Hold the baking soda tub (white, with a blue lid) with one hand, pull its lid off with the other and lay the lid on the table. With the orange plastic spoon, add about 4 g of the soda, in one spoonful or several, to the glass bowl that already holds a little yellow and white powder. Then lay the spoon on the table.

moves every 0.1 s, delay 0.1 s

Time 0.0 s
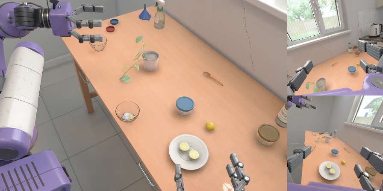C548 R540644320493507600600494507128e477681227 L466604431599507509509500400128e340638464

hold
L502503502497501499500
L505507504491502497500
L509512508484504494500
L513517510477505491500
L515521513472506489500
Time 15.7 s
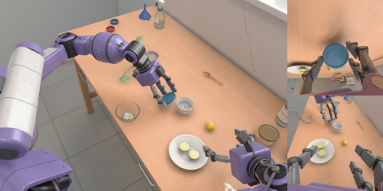C548 R563666346478562576596500528105e509643252 L524690420551584481530503595075e417657467

L488504506503487520500
L488505506503487520500
L487508507503487520500
L485510507504487519500
L485511507504488518500
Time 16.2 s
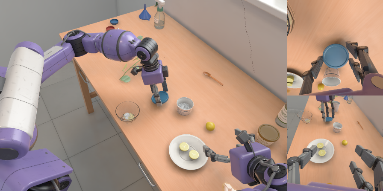C548 R563666346478562575596500528105e509643252 L516694424517598496502504600075e430650461

L487511506503489517500
L492512503501493511500
L497512502501497505521
L498508501
hold
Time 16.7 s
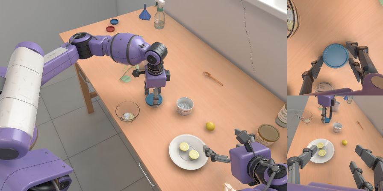C548 R563666346478562576596500528105e509643252 L512699426500600500490500600075e435651458

hold
hold
hold
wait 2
L500491500e500492500
L502480501500499499496
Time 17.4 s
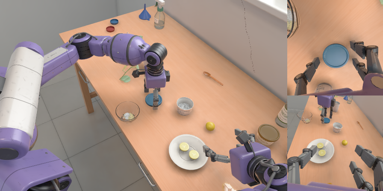C548 R563666346478562576596500528105e509643252 L512699426500600500490500600096e435651458

L508470504499494496500
L515469508497488494489
L525472514495482489500
L532480517494477486483
L534484519494474484500
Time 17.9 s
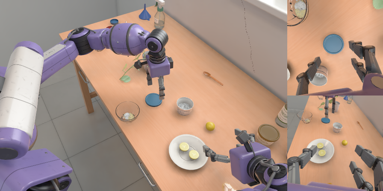C548 R563666346478562576596500528105e509642252 L518685429510599497474506596085e435645458

L536485519494473483492e496499503
L536486519494473483500
L536488519494474483490
L536491518494474483500
L537495518494473483489
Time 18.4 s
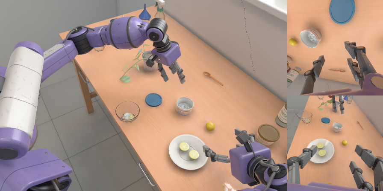C548 R563666346479562576596500528105e509642252 L539677441543590499434532568061e434646458

L538498517494473483500
L538501516494473483488e509510493
L538505514494474483500e512511491
L538508514494474483487e515514487
L539512513494473483500e520517482
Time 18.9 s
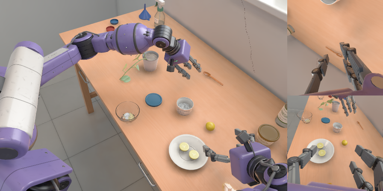C548 R563666346479562576596500528105e509642252 L558676449563576515424557530041e439650455

R500500500 L540514512494473483486e524518476
L539518511495473483500e528518470
L539517512495473483487
L537516511495475484500
L533515509496477485496
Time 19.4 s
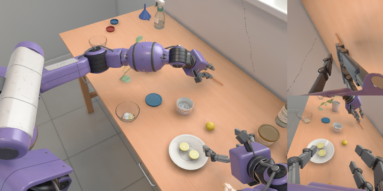C548 R563666346479562575596500528105e509642252 L579684457569559541441579486012e453659440

L525512506497483488500
L516508503498488492500
L508503502
hold
hold
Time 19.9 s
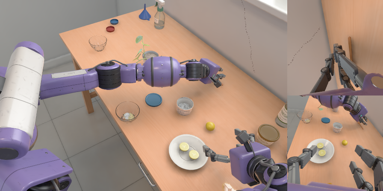C548 R563666346478562576596500528105e509642252 L591689460565551556462586467006e466658419

hold
L502505501
L503509502
L504512501
L504512502
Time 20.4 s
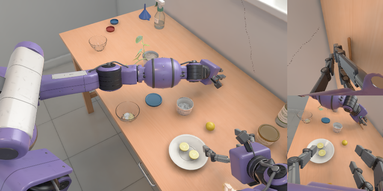C548 R563666346479562576596500528105e509642252 L591691461565550557462586467006e467658416

L502511501
L500510500
L499510499
L498508498
L495504496
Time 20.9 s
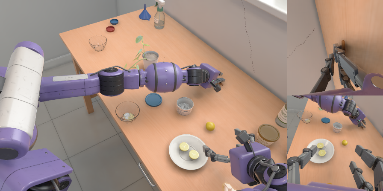C548 R563666346478562576596500528105e509642252 L592697461565550557462586467006e469659410

L490502494498501502500
L484501492495504505500e482508536
L479500490493506508500e481504537
L475500489492507510500
L473500489492508511500
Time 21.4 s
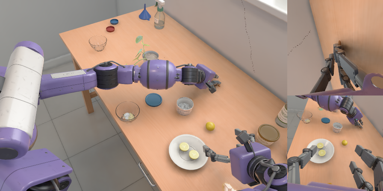C548 R563665346479562576596499528105e509642252 L586698457564557551455582465006e461664426

L472500490492508512500
L471500490492508512500
L470501491493508512500
L470501493493507511500e486496519
L470502494494506511500e487495517
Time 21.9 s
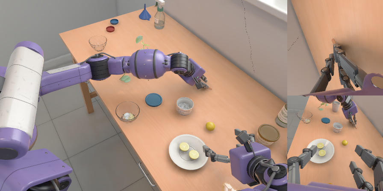C548 R563666346478562576596500528105e509642252 L570698451557575533435566463006e452665440

L469501495494507511500
L470500495494507511500
L471500496495506511500
L473500496496505510500
L476501497497505508500
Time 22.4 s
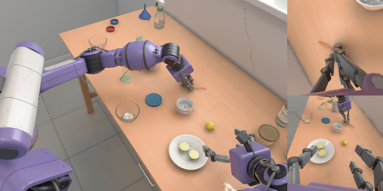C548 R563666346478562576596500528105e509643252 L554698449545587519420549466006e445663448

L479501498497504507500
L483499499497503507500
L493493500496502509500
L501488500495501512522
L500490493494500517500
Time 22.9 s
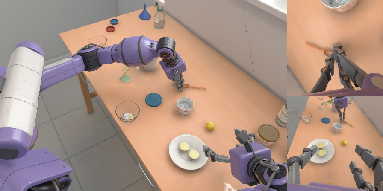C548 R563666346479562576596500528105e509643252 L544697448531595511411532469006e446659448

L495496487493500521536
L493499486494500519500
L494499489496500514500
L496500494498500507500
hold
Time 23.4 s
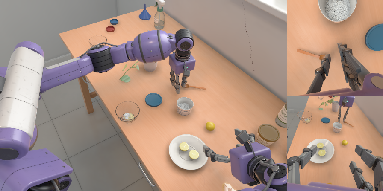C548 R563666346478562575596500528105e509643252 L542695443502600500406502467038e458650434

hold
L500500500
hold
hold
hold
L502500501500495500500
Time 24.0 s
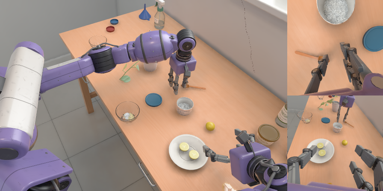C548 R563666346478562576596500528105e509643252 L542695442500600500406500467042e459650433

L503500503500489499500
L506499503500483498500
L507500504500478498500
L508500504500475498500
L508499505500475498500
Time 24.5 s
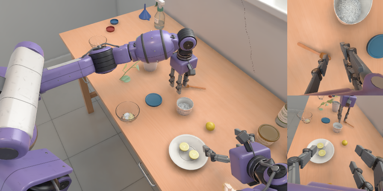C548 R563666346478562576596500528105e509643252 L544695444502600500419502441042e461648431

L509499506499475497500
L509499506500475497500
L508500505500474498500
L508499505500475498500
L507500504500478498500
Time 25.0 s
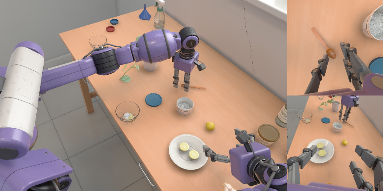C548 R563666346478562576596500528105e509643252 L549694447506600501457504410042e464645425

L506501504500482498496
L504504503500489498500
L503507501501495499492
L501510501
L501508500500500500476
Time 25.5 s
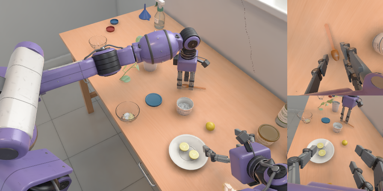C548 R563666346478562576596500528105e509643252 L551696448508600503479505402039e465645423

L500505501
L500502500
hold
hold
L500501500500500500494
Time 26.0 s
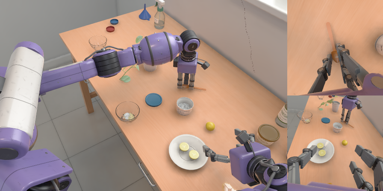C548 R563666346478562576596500528105e509643252 L551698448508600503479505402019e465646423

hold
hold
L496499503500505500500e495501510
L492498505500511500500e491504519
L489498508500516500500e487507523
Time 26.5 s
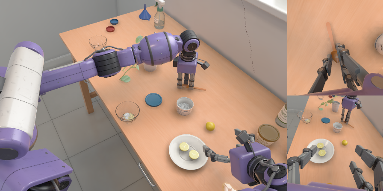C548 R563666346478562576596500528105e509642252 L550698449508600503474505404019e463647427

L487499508500520500500
L486499509499521500500
L486499510499521500500
L486500510500522501500
L486500509500522501500
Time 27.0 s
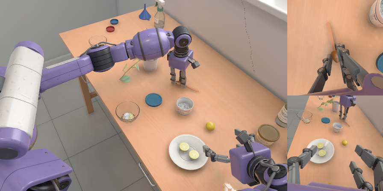C548 R563666346478562576596500528105e509642252 L544697453509600500443505418019e456651437

L487500509500521500500
L486500510500521500500
L486501510500521500500
L487500509499521500500
L489501507499517501500
